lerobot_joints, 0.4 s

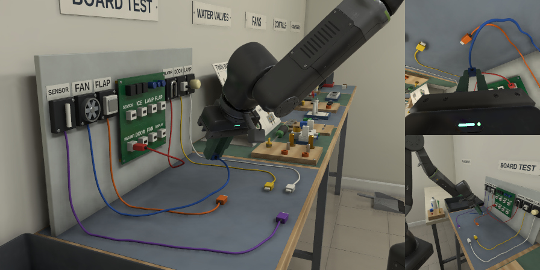R joints 27 29 107 -55 32 95, 445 -350 992, 13 -56 -82, 98 22 0, 17. Torso joints 453. Camera 712 402 1230, -30 -92 -24, -95 30 1
{"j1.pos": 27.2, "j2.pos": 29.4, "j3.pos": 106.6, "j4.pos": -55.0, "j5.pos": 32.2, "j6.pos": 94.9, "grip.pos": 15, "t1.pos": 453.1}

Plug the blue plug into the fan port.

{"j1.pos": 35.3, "j2.pos": 30.6, "j3.pos": 98.5, "j4.pos": -32.9, "j5.pos": 20.8, "j6.pos": 47.3, "grip.pos": 0, "t1.pos": 453.1}
